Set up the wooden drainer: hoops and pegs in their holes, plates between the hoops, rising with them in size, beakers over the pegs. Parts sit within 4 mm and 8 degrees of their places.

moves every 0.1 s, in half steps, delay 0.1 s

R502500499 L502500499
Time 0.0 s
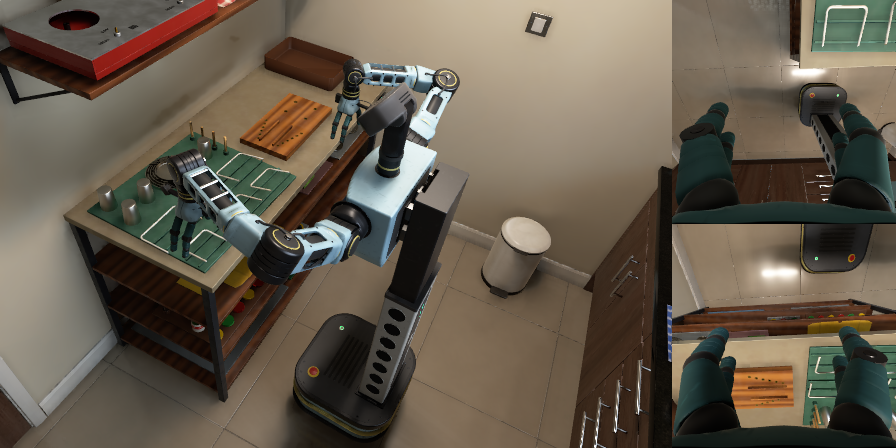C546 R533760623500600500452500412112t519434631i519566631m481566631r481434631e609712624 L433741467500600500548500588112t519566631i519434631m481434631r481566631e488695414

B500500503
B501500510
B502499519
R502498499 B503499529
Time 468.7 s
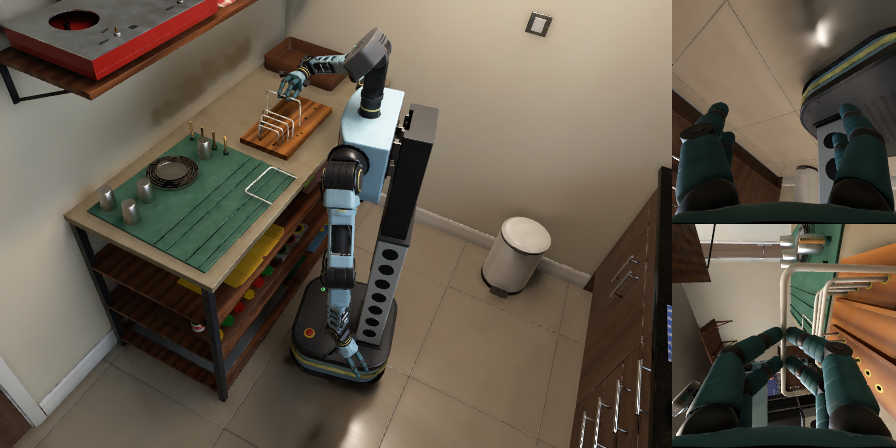C546 R472778692457515411507599513000t519492631i519509631m481508631r481492630e541738689 L553910479532595498446519582112t519566631i519434631m481434631r481566631e529782475

R494530481
hold
hold
hold
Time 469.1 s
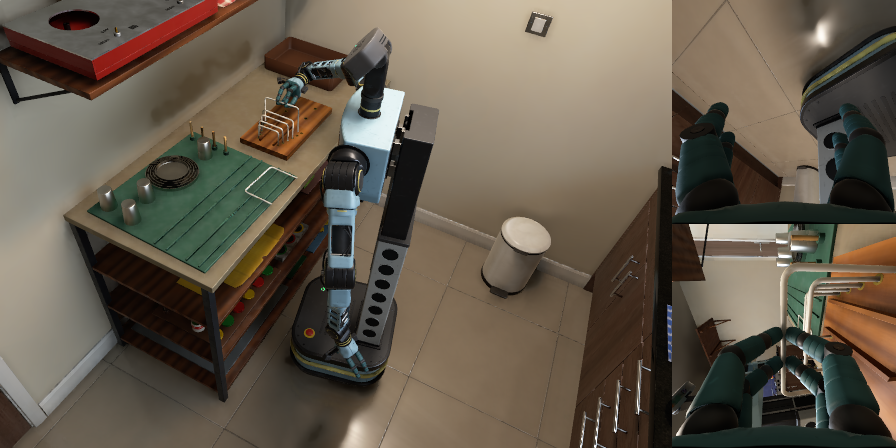C546 R471782690458515411508599513000t519492631i519509631m481508631r481492630e540739689 L553910478532595498446519582112t519566631i519434631m481434631r481566631e529782475

hold
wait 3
R500498494
hold
hold
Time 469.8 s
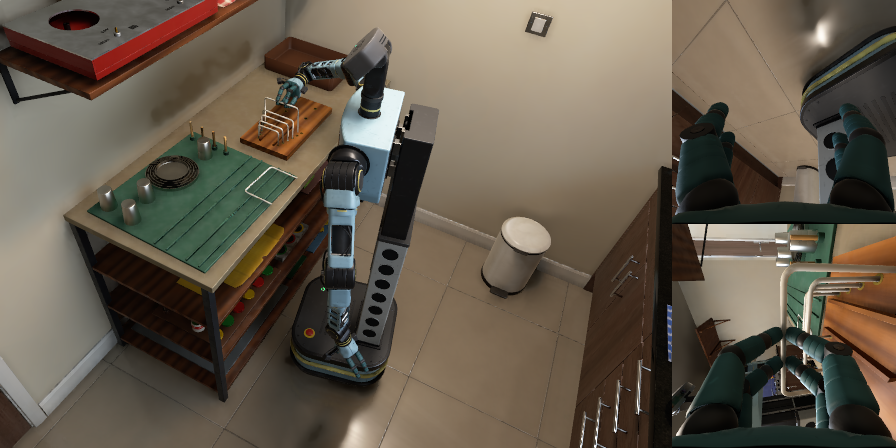C546 R471782690458515411508599513000t519492631i519509631m481508631r481492630e540739689 L553910478532595498446519582112t519566631i519434631m481434631r481566631e529782475

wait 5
R501500498
R501504498
R501506498
R502506499
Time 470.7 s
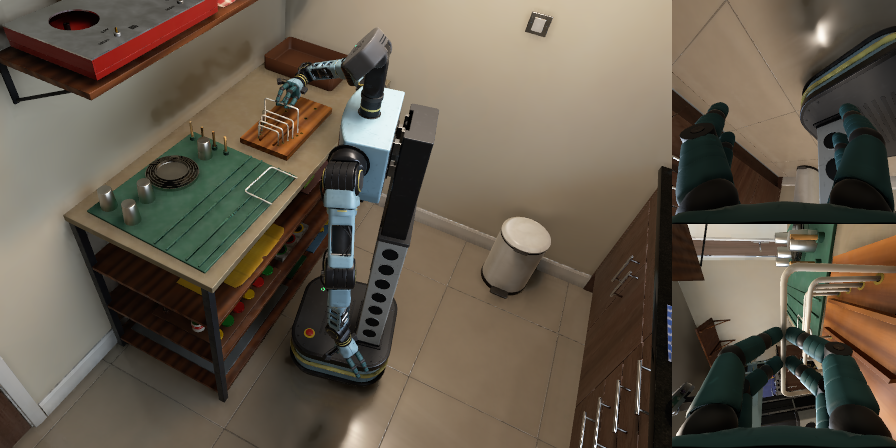C546 R471783690458515411508599513000t519492631i519509631m481508631r481492630e540739689 L553910478532595498446519582112t519566631i519434631m481434631r481566631e529782475

hold
R501502498
hold
hold
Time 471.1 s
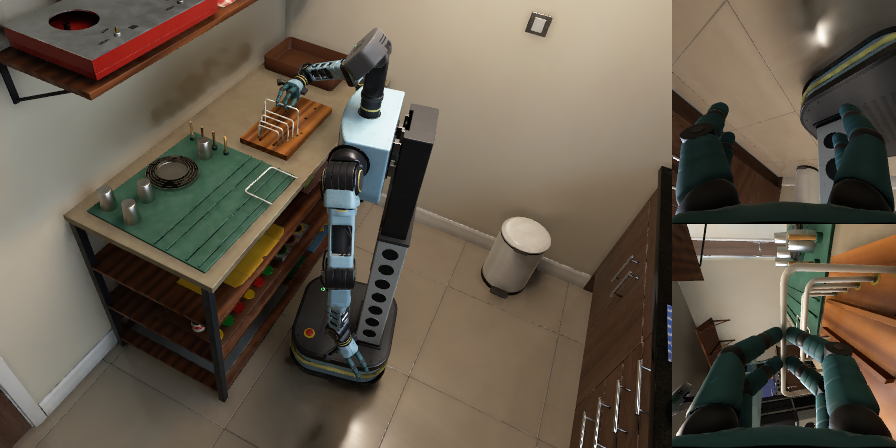C546 R470784690458515411508599513000t519492631i519509631m481508631r481492630e539740688 L553910478532595498446519582112t519566631i519434631m481434631r481566631e529782475

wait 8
R501500498
hold
hold
R501500496
hold
R501500496
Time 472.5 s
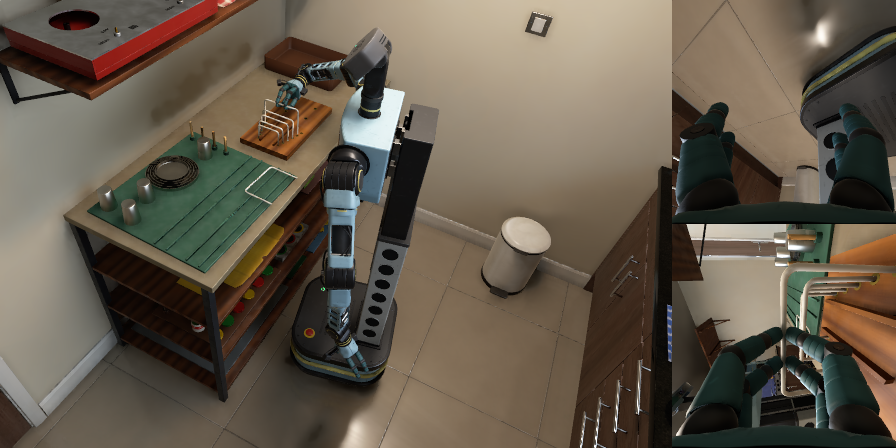C546 R470784690458515411508599513000t519492631i519509631m481508631r481492630e539740688 L553910478532595498446519582112t519566631i519434631m481434631r481566631e529782475

R501500498
R501502498
hold
hold
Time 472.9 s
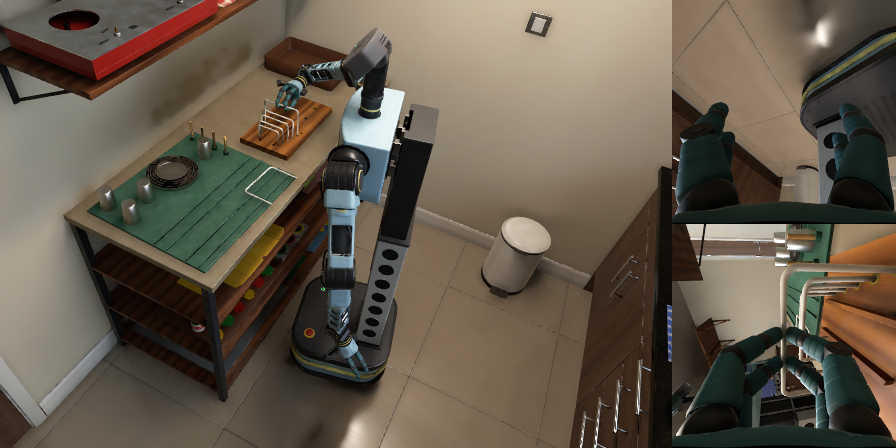C546 R470784689458515411508599513000t519492631i519509631m481508631r481492630e539740688 L553910478532595498446519582112t519566631i519434631m481434631r481566631e529782475

R501500498
hold
R501500496
R499500496
R499500496502500499500
hold
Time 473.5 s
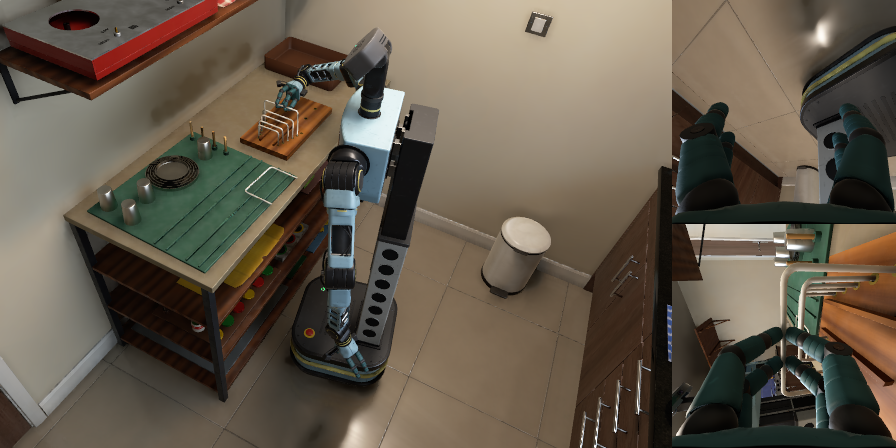C546 R470785689458515411508599513000t519492631i519509631m481508631r481492630e539741688 L553910478532595498446519582112t519566631i519434631m481434631r481566631e529782475

hold
R501500496502500499500
hold
hold
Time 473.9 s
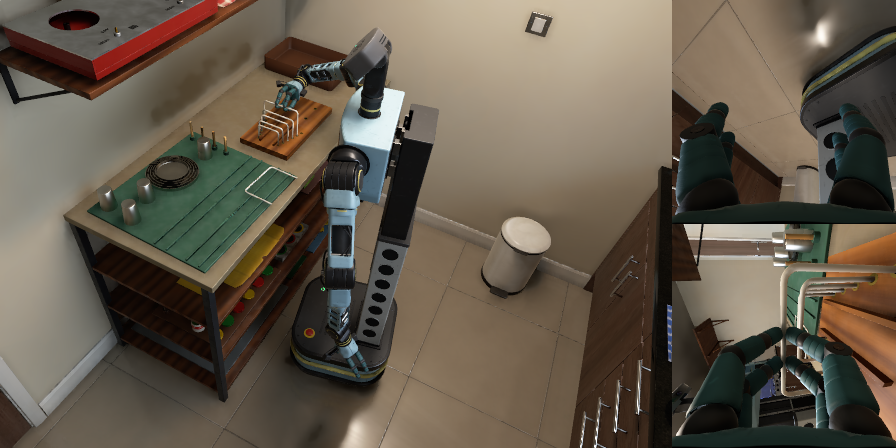C546 R470785689458516411508599514000t519492631i519509631m481508631r481492630e539740688 L553910478532595498446519582112t519566631i519434631m481434631r481566631e529782475

R501500498
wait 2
R501500498
hold
R501500498
hold
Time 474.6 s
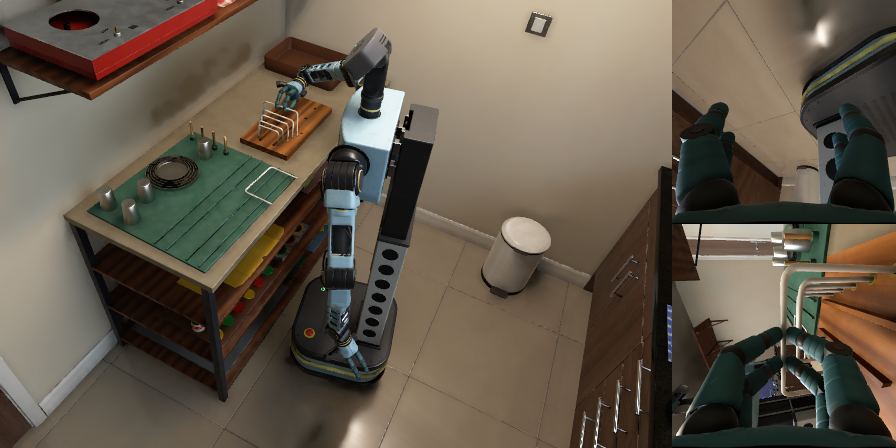C546 R470786689458517411508599514000t519492631i519509631m481508631r481492630e539741688 L553910478532595498446519582112t519566631i519434631m481434631r481566631e529782475

R501500498
hold
R502500499
R502502499
R501506498502500501500
R503510497
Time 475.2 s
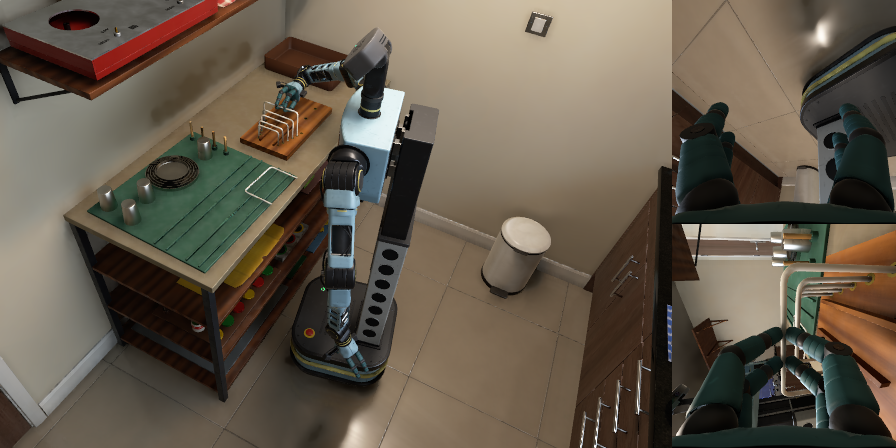C546 R470787689458517411508599515000t519492631i519509631m481508631r481492630e538741688 L553910478532595498446519582112t519566631i519434631m481434631r481566631e529782475

R503512497503500503500
R505512496
R505512496501500504500
R503510497
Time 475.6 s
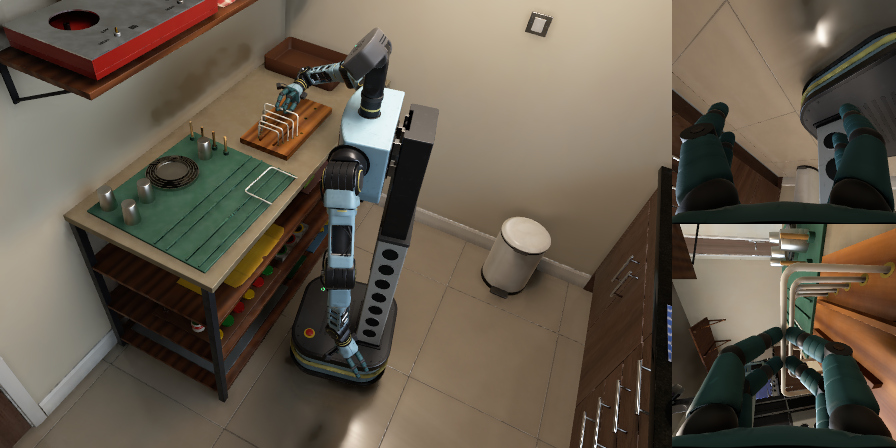C546 R470789689458517411507599516000t519492631i519509631m481508631r481492630e538742688 L553910478532595498446519582112t519566631i519434631m481434631r481566631e529782475

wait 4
Rt500505498i500490496m500491496r500508496
Rt501500500i500499500m500501500r500501500
Rt500498500i500502500m500502500r500498500
Rt500496500i500504500m500504500r500496500
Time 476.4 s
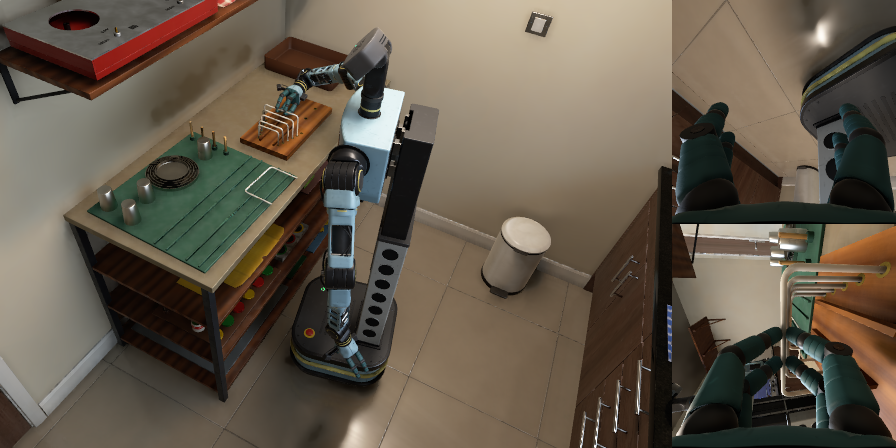C546 R471790688458517411506599516003t519491631i519510632m481510631r481491631e538743687 L553910478532595498446519582112t519566631i519434631m481434631r481566631e529782475

Rt500489500i500510499m500509500r500489500
Rt500489500i500511499m500511500r500489500
Ri500507499m500508499r500492500
Ri500503500m500504500
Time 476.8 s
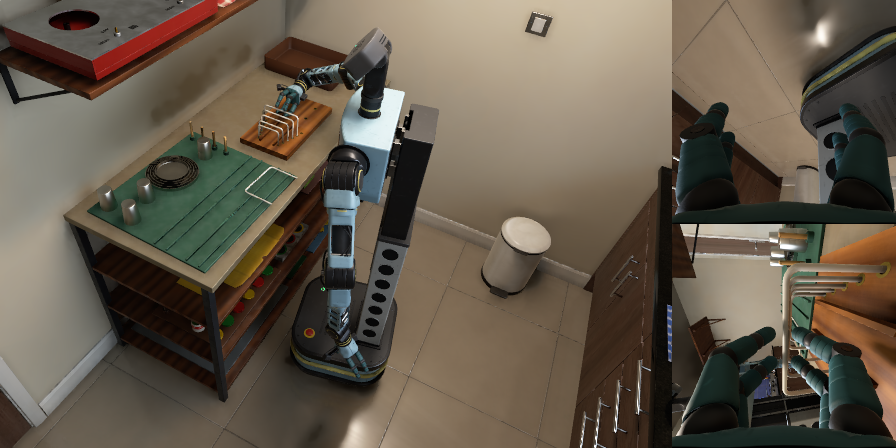C546 R471790688458517411506599516025t519480631i519520631m481520631r481480631e538743687 L553910478532595498446519582112t519566631i519434631m481434631r481566631e529782475

Rm500501500
hold
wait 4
R507498509
R513498525
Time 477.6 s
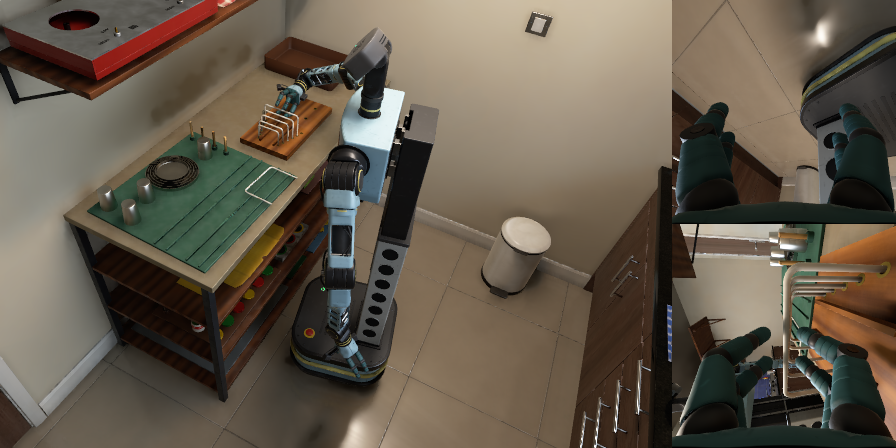C546 R471790689458517411506599516026t519479631i519521631m481521631r481479631e537743687 L553910478532595498446519582112t519566631i519434631m481434631r481566631e529782475

R523494543
R527488551
R521486538
hold
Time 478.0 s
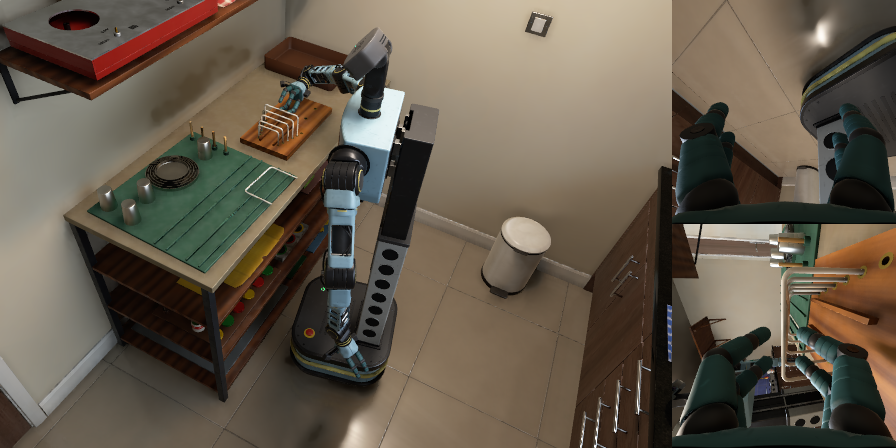C546 R475788697457517411506599516026t519479631i519521631m481521631r481479631e529747683 L553910479532595498446519582112t519566631i519434631m481434631r481566631e529782475

R507494504501500502500
R504496499
hold
R501498498500500500500
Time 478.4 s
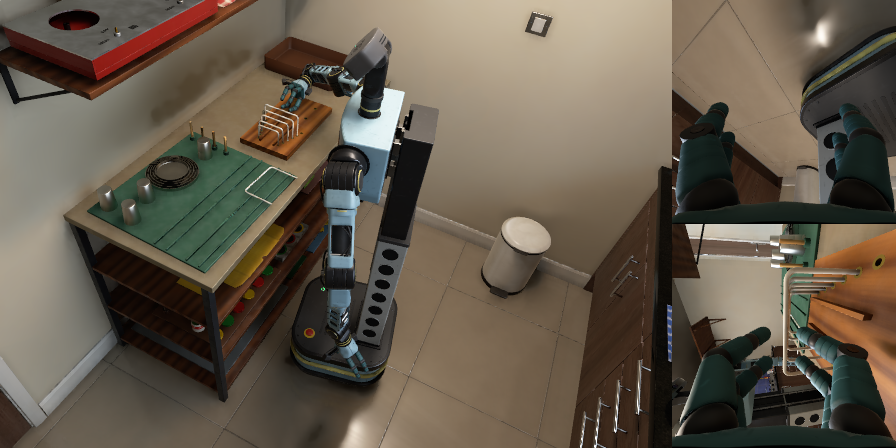C546 R475788697457517411505599516026t519479631i519521631m481521631r481479631e527748682 L553910478532595498446519582112t519566631i519434631m481434631r481566631e529782475

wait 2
R501480502507500496500t500506500i500495500m500495500r500505500
R502458501517500493500
R504432501526500488500t500505500i500495500m500494500
R508414498535500484500t500502499i500497499m500497499
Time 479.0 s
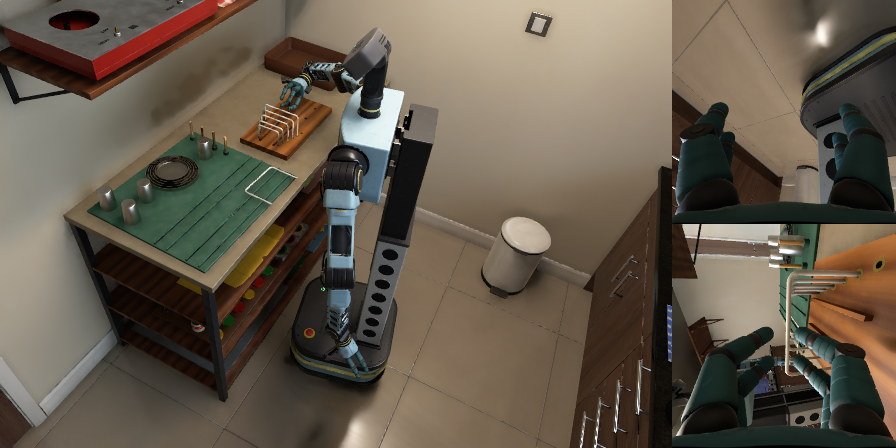C546 R474785698458522412508597521017t519484631i519517631m481517631r481483631e538739688 L553910478532595498446519582112t519566631i519434631m481434631r481566631e529782475

R505406490536504481500t500506498i500492497m500492497r500508498
R501410481536510479500t500501500i500499500m500499500r500502500
R498424463528516475500t500499501
R493438446519524474500r500498501
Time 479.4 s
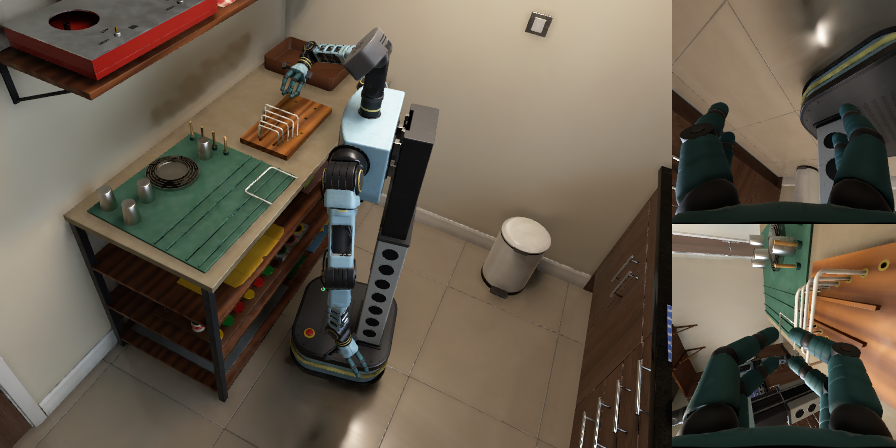C546 R475771696460544420520590539010t519487631i519513630m481513630r481487630e554726692 L553910478532595498446519582112t519566631i519434631m481434631r481566631e529782475

R489450432515530471500
R487456425512532469500
R486464421510534470500
R485470419510534470500
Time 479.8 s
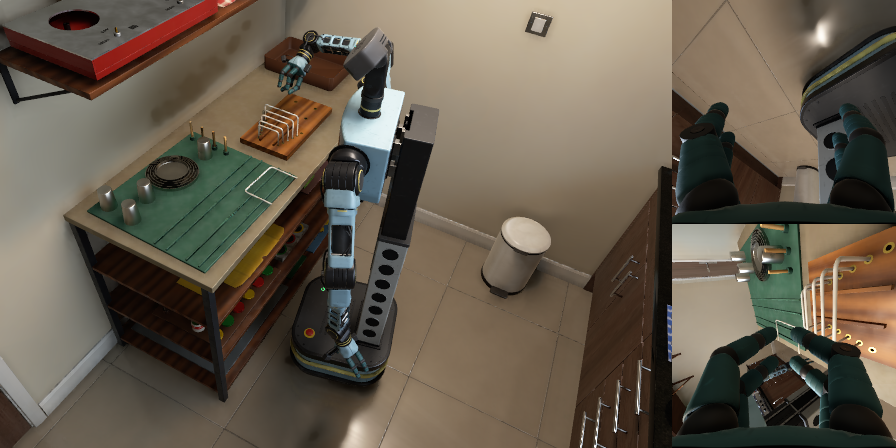C546 R473763686457558431542581542013t519485631i519515631m481514631r481486631e566721690 L553910478532595498446519582112t519566631i519434631m481434631r481566631e529782475

R485478419510534470500e530492496
R485486419510534468500e516498498
R485492419510536468500
R483496420510536468500
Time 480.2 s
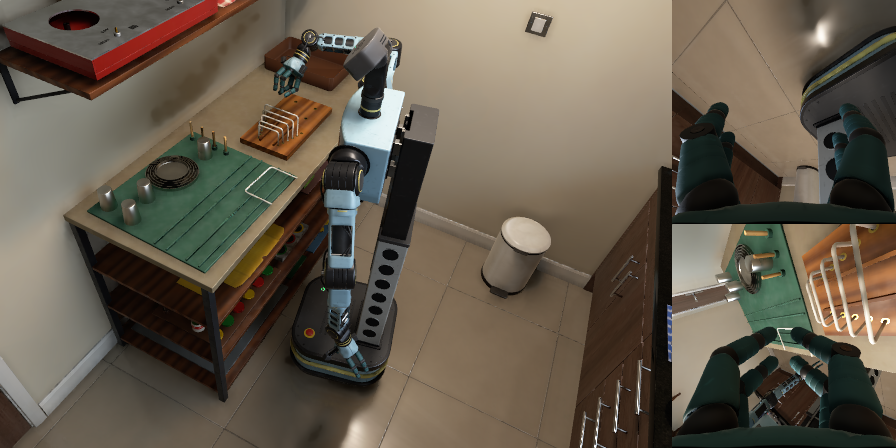C546 R470760673456570444563569536013t519485631i519515631m481514631r481486631e569720690 L553910478532595498446519582112t519566631i519434631m481434631r481566631e529782475

R483496420510536468500
R483496420510534468500
R483496420510534470500
R483498420510536470500
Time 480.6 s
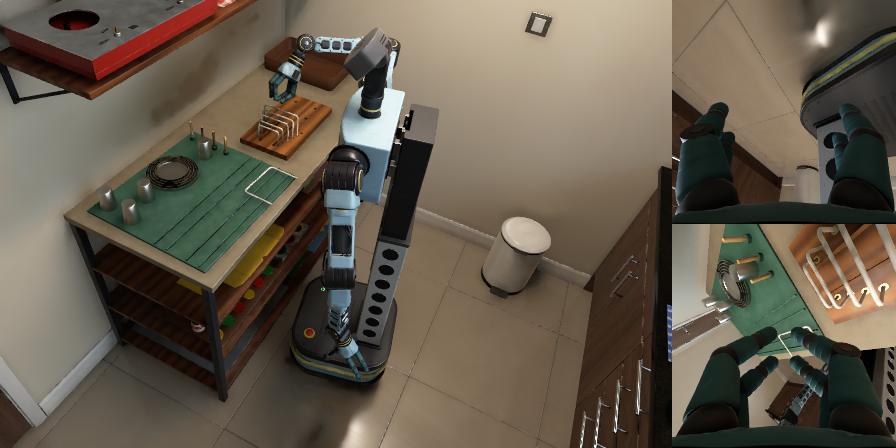C546 R467760659461582458582552524013t519485631i519515631m481514631r481486631e564720691 L553910478532595498446519582112t519566631i519434631m481434631r481566631e529782475

R484498421510536468500
R484498421512536468500
R483496420512536468500
R483498420512536468500e388506495
